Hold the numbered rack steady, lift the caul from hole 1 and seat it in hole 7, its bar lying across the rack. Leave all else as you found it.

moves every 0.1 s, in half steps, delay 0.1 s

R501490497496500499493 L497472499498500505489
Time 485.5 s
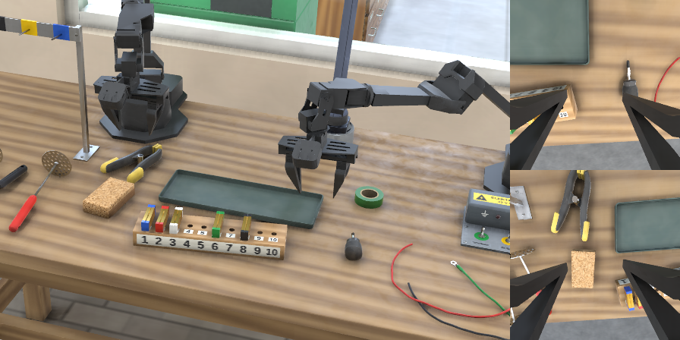C531 R445716642500600501597500475066 L540727605501600501597499475066

R502492487 L495466498497498510500
R504494473494498500487 L490458495498496518484
R510498448490494501500 L478458493499494528500
R516502423486492503493 L468450488501492540487
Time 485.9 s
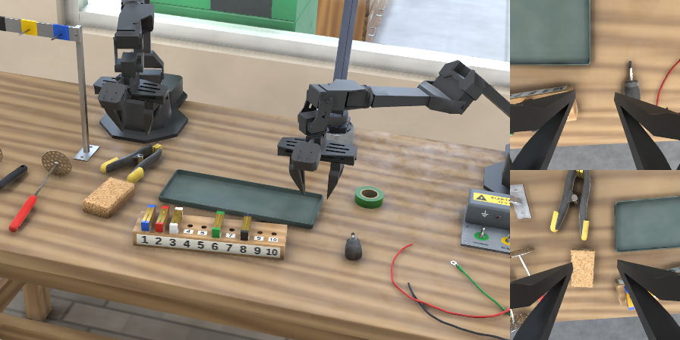C531 R445716640500600500597500475053 L539729606500600502597500476044

R523506406484490503500 L457442485502492550500
R526506398484488503493 L452444483502492554487
R530506395482488502500 L449450481502492556500
R530506397482488502494 L447454482502492556486
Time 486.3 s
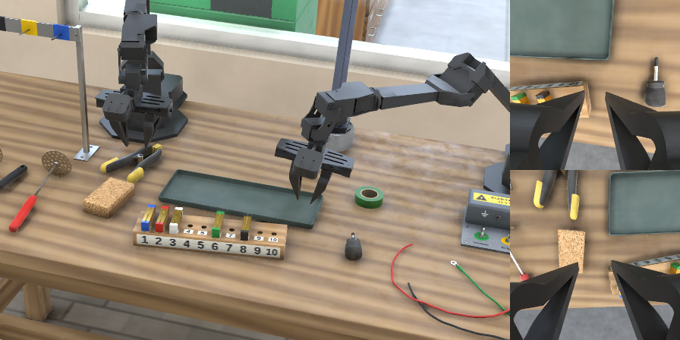C531 R448719628498600494598500479039 L533730604480598505596520480022

R529510399482490502500 L450456483502490556500
R526512402482490502493 L452456483502490556486
R525520407484490501500 L456456483500490557500
R527528411484488501500 L461458486502490554500
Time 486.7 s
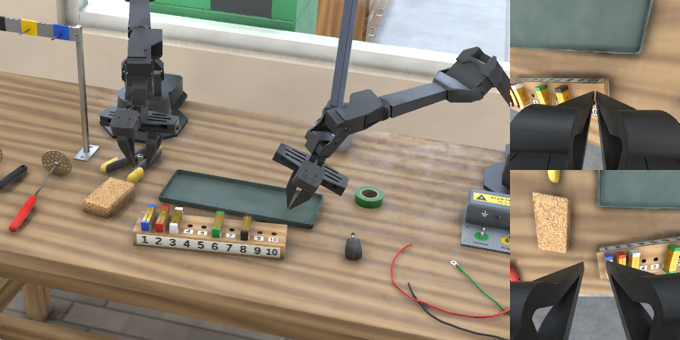C531 R452723612498599486599500485026 L524734602454588508587547486000

R522540429486490503500 L468458488500490549500
R517548450488492502500 L477458489500490542500
R511542471492494503500 L483454489498492537500
R507530483492494501500 L489448491497492528500
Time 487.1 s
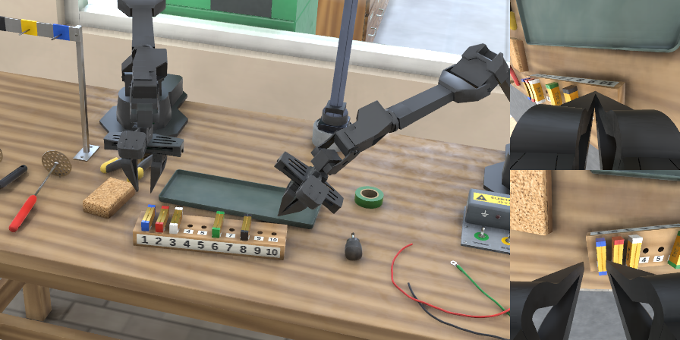C531 R455730604497598482599500489026 L521737601439579508578561490000

R504518494 L493444492497494522500
R503508497
R504500499498498501500
hold
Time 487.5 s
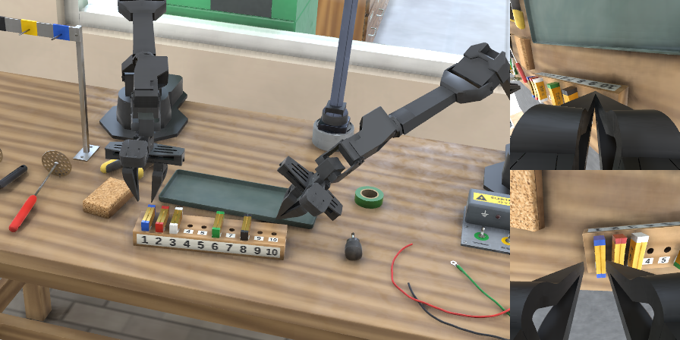C531 R455733602498598479600500490026 L520739601434575507575566493000

hold
R502496499
hold
R506496492496500501500 L497452491497498510500
R511494482492498503500 L501482485505494509500
R512504479491498503500 L505498477511490509500
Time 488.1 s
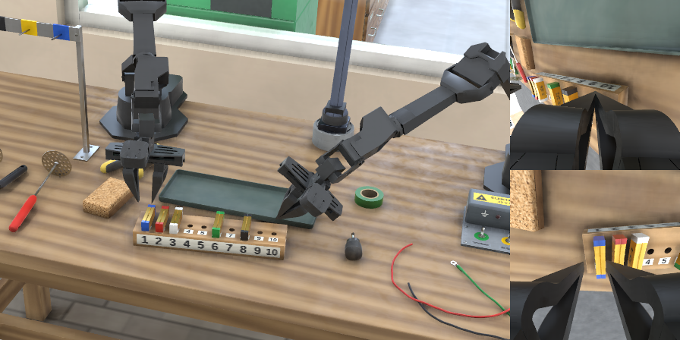C531 R455734602497598480600501491026 L520739601434575507574566493000

R513514481 L508506468517484511500
R508520487 L508512468517486511500
R506524494496500501500 L507512477511490509500
R504524499 L503508484
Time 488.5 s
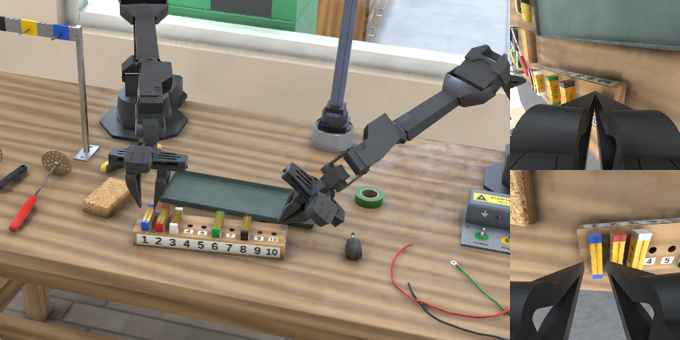C531 R457737600496597476600502491026 L522741597430571509571570503000

R502520499498500501494 L501508491
R500516500 L498512494
R499514498 L499518496
L501522496
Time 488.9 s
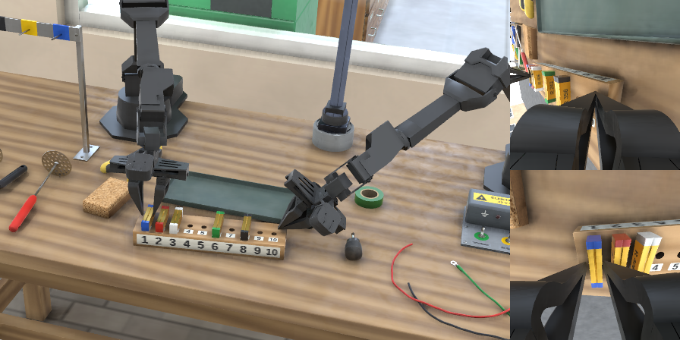C531 R457741600496597476600502491020 L522742596428569510570572505000

R499504498
hold
R499498498498500501480
hold
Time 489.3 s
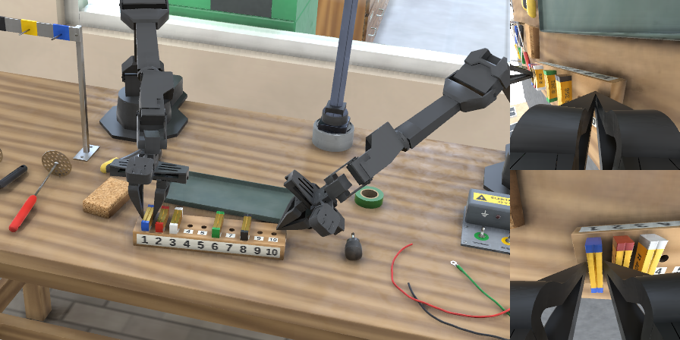C531 R457742600496597476600502492020 L521742596427568509569573505000

hold
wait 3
R501460491494500500500
R504428486490500497500
R504406486489500498500
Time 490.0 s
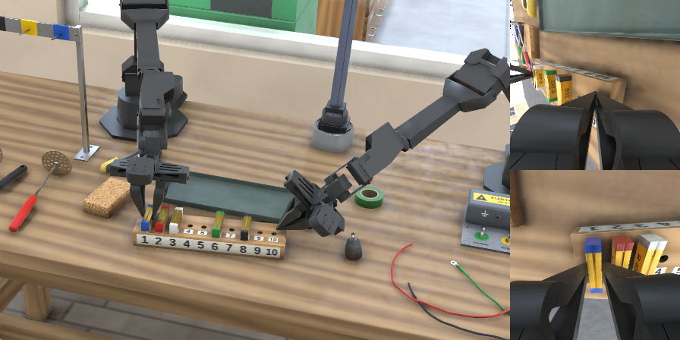C531 R457742600496597476600502492015 L521742596427568509569573506000

R506392485
R509376489
R518372490
R549392488489498499500
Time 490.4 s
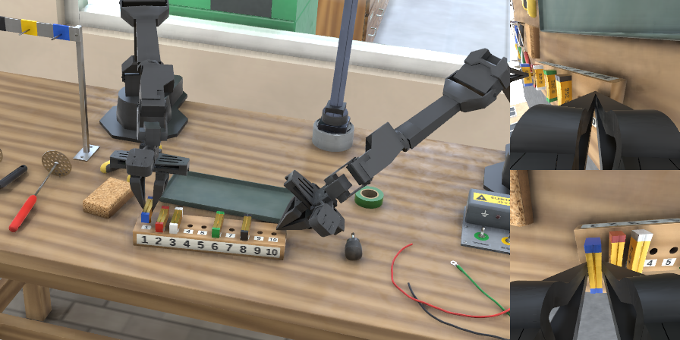C531 R457734600495597478600503491015 L521742596427568509568573506000

R581416485492498501500
R611438483
R626462484
R634480484
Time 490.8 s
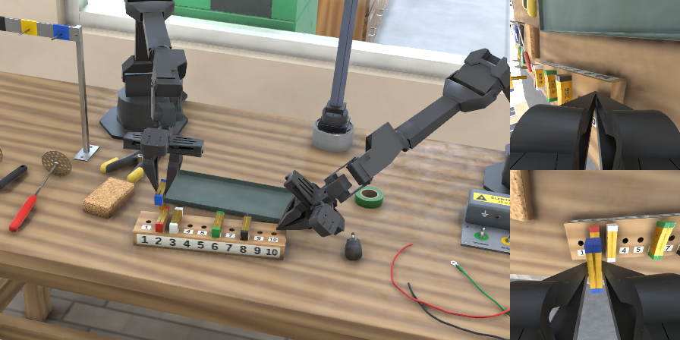C531 R468725599495597476600503491015 L521742596427568509568573506000

R634482484
R628484484
R618490485495500498500
R594502485
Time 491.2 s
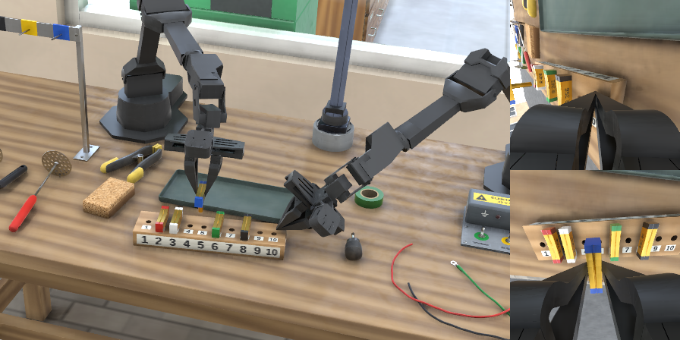C531 R488725597495597476600504492015 L521742596427568509568573506000

R571512484
R540518488
R520518495496500499500
R507508496496500499500
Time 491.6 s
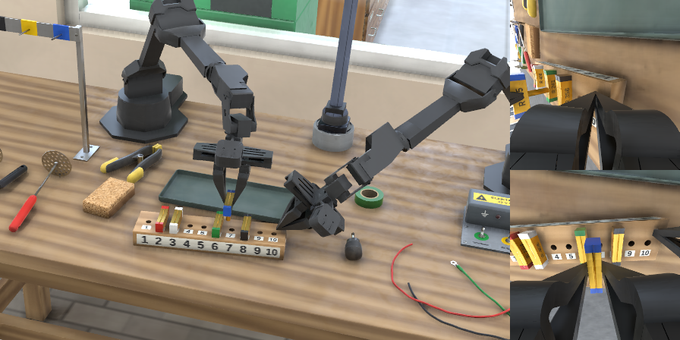C531 R498730596495597477600503491015 L521742596427568509568573506000

R502502499
R502498499
hold
hold
